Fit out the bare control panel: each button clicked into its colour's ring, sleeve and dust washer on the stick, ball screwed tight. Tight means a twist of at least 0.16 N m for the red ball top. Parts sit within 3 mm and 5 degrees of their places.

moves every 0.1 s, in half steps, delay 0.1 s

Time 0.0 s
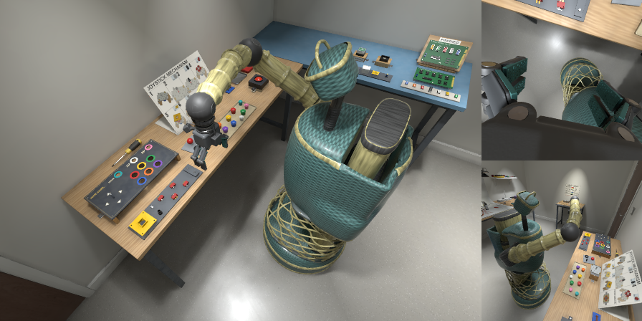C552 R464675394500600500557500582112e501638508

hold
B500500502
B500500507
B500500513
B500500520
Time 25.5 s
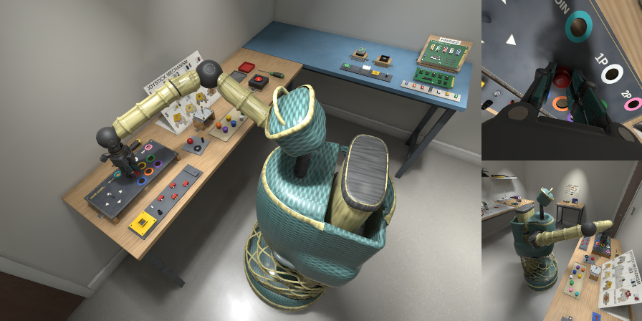C552 R361726415500600500504500600030e458647483

hold
hold
R502500500500500500510
R502500500500500500506
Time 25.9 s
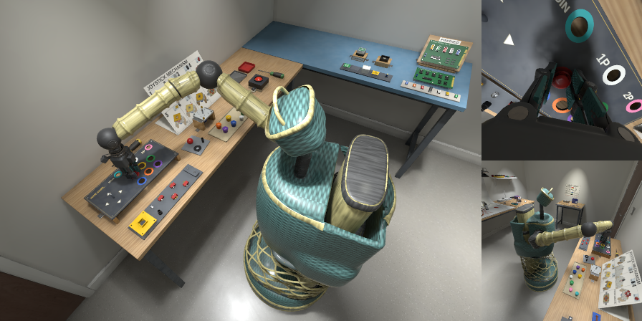C552 R361727415500600500504500600030e458647483

hold
R500492500
R498482500500500500464e505488495
R500482500
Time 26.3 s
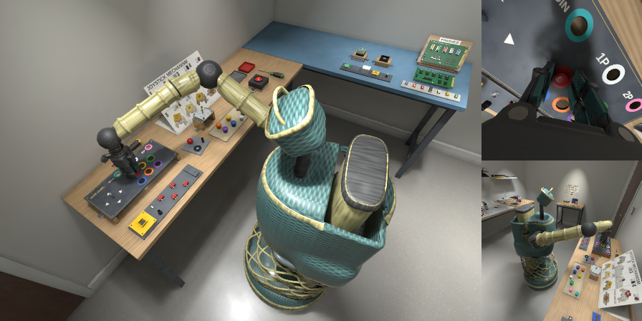C552 R361726415500600500504500600033e458647484

hold
R500500500
hold
R500504500
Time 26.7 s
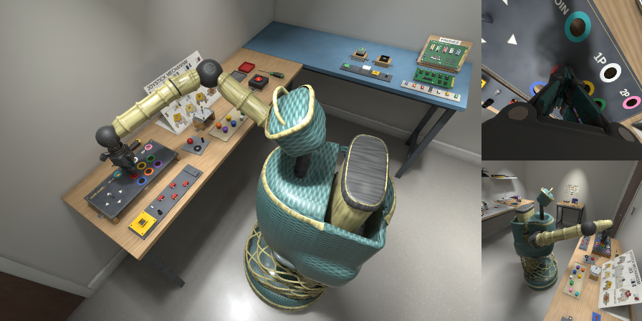C552 R361724415500600500504500600000e459646483

R500510500
R500516500
R502518498
R502526498
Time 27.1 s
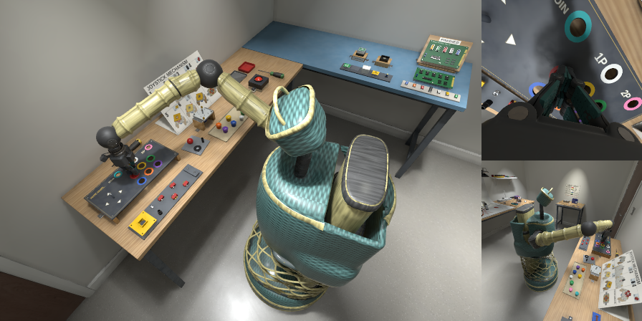C552 R361725415500600500504500600000e458646483

R500532500
R500534500
R500534500
hold
hold
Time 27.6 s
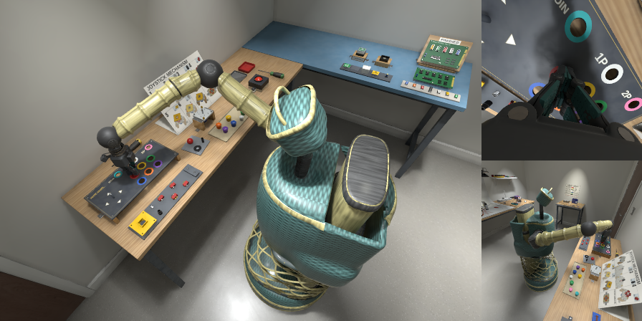C552 R361726415499600500504500600000e458647484

hold
R500524500e494500499
R500510500e494486499
R500490500e496470501
R500466500e498460500
R502442498e502450500
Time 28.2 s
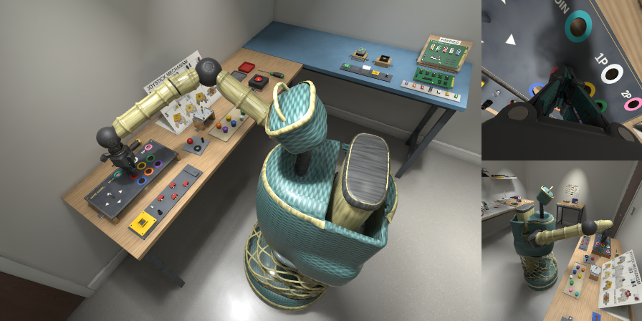C552 R361725415500600500504500600000e458643483

R502446498e502450500
R500456500e500454500
R498458500e500456500
R500454500e500456500
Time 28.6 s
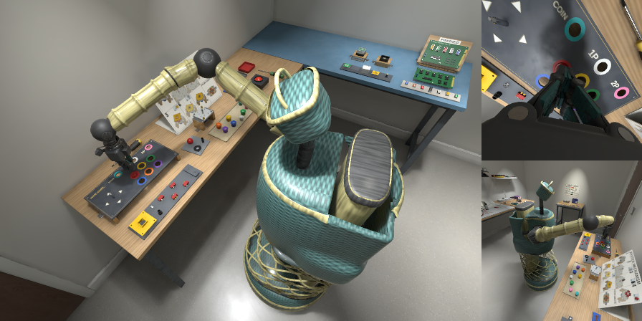C552 R361714415500600500504500600000e458633483

R502454500e500456502
R500458500e500456502
R500460500e500458500
R500468498e498462500
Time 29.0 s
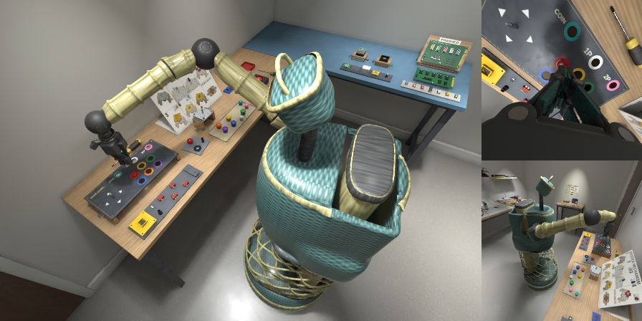C552 R361704415500600500504500600000e458623483

R500482500e498474500
R500496500
hold
hold
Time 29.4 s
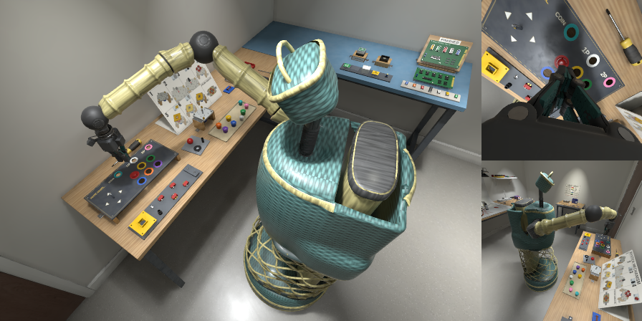C552 R361700415500600500504500600000e457618483

hold
hold
R504500503500500502540
R511500509500500502540
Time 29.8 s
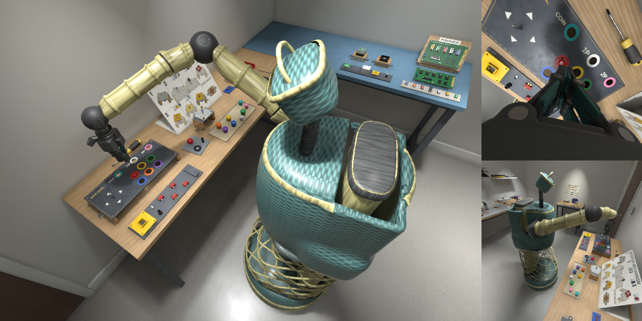C552 R361700415500600500504500600000e457618483

R528502525500504500540
R544506540500506500527
R563510560500508500500
R578512572500510500500
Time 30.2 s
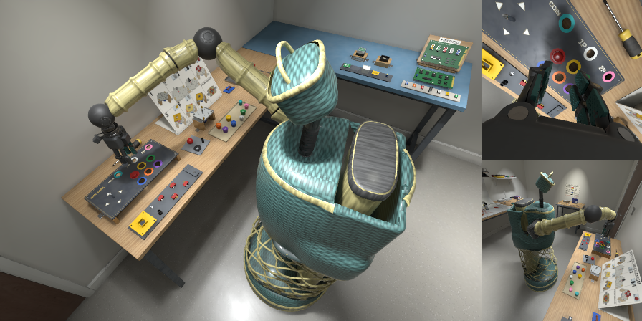C552 R366701420499600500507500600043e462616489

R587512579500512498500e575480575
R588512581500512498500
R588512581500510498500
R590514581500510498500
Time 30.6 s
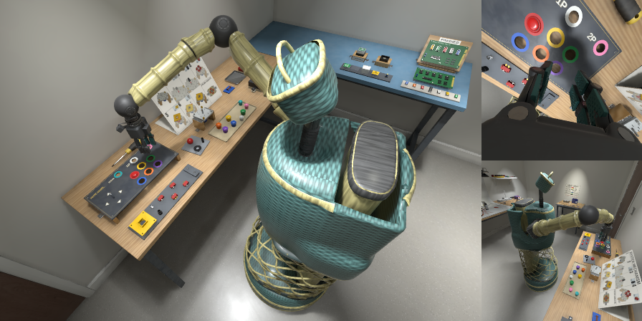C552 R384704437499600500515500599043e478612506

R590514581500512498500
R590514581500512498500e591498562
R588512581502512498500
R588512581502512498500
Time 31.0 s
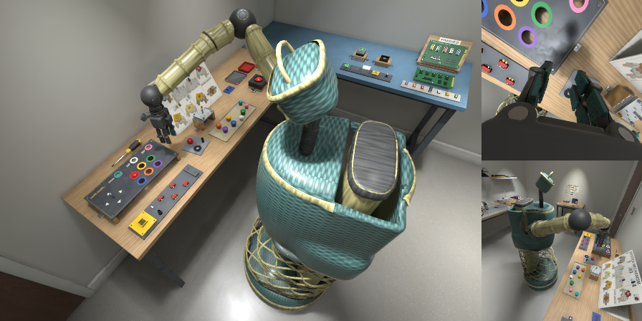C552 R403707455499600500523501597043e497612522

R588514581500512498500
R588514583500512500500
R588514581502512498500
R585512579502512498500
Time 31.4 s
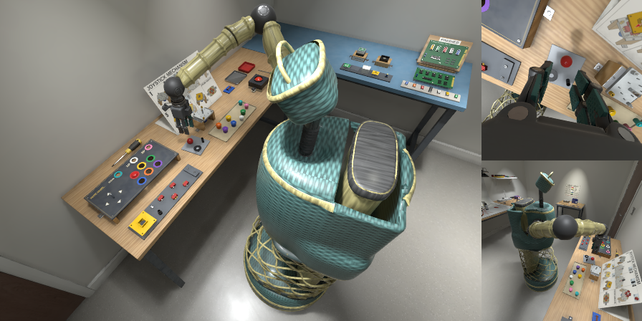C552 R422710473499600500532501595043e520616535

R585512579502512498500
R588514581500512498500
R588516583500510498500
R583516580502510500500
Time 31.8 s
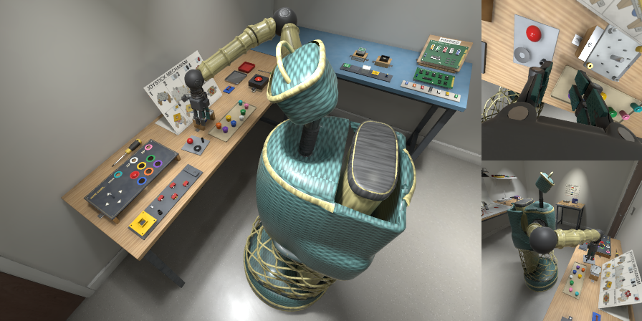C552 R440713491499600500540501591043e544625546

R581516576502512498500
R576518572502512498500
R567520564502508498500
R558522555502508498500
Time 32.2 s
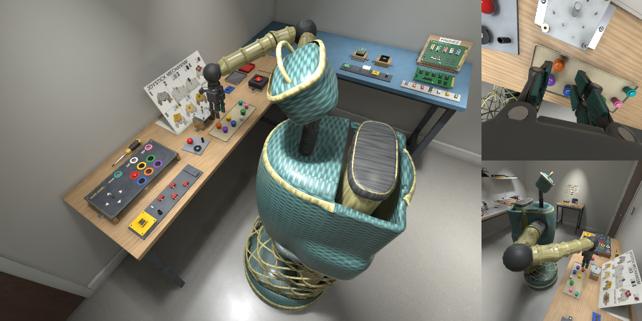C552 R458717508499600499548501588043e570642552

R542524543
R528524528502504498500
R514524514
R505520505502502500500
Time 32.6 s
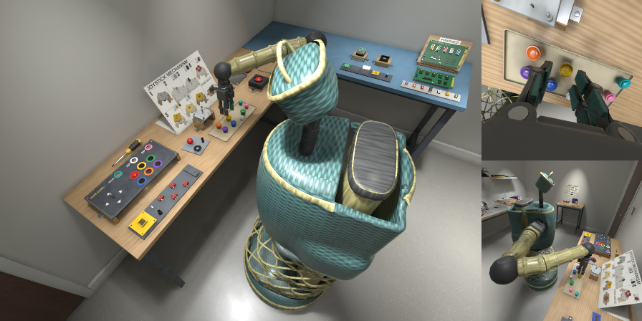C552 R468722518499600499551501586043e583656554

R500512500
R500504500
hold
hold
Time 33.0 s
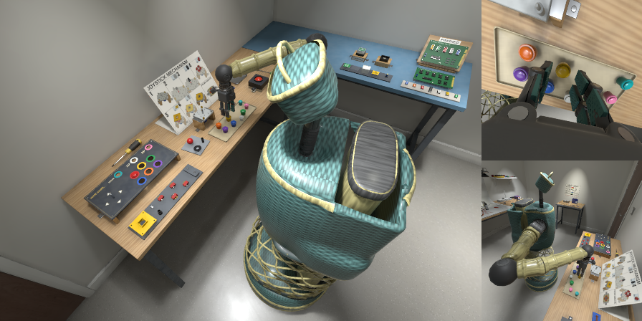C552 R468725519500600500552500585043e584658554

hold
hold
hold
R499500496
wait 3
R498512502
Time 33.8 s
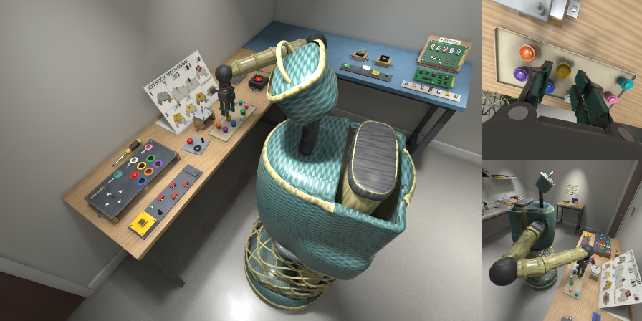C552 R468725518500600500552500585043e583657554

R497524504
R498534502
R500536500
R500526500
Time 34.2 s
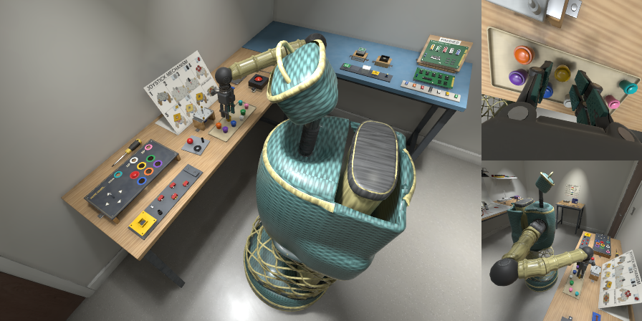C552 R468730519500600500552500585043e583658554

R500514498
hold
hold
R500498500500500500460
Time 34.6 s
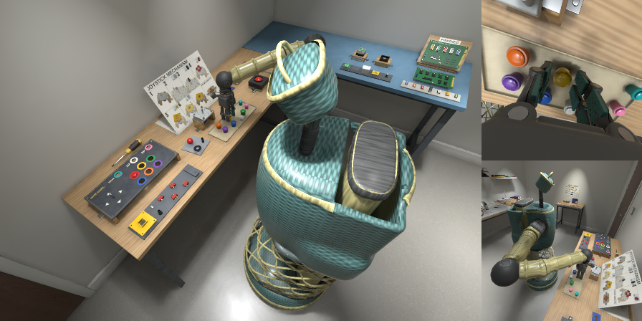C552 R468734519500600500552500585043e582658554

R500498500500500500460
R500500498500500500461
R500500498
hold
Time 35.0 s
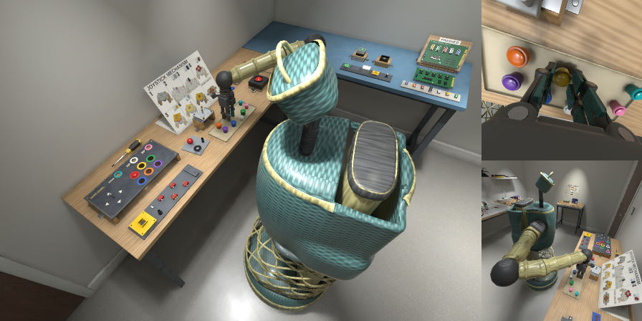C552 R468734519500600500552500585031e582658554

hold
R500494500
R500484500
R498462498
R495440495500498500500
